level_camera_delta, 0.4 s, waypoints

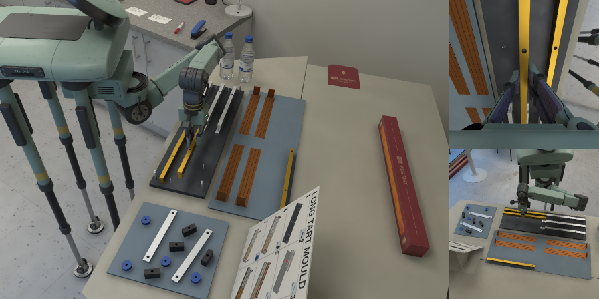R -59 839 907, 1 100 0, -97 1 25, 13. Base. Camera 933, 4 69 72, 100 -5 0

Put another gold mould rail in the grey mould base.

R491524503500500501487 B500500500
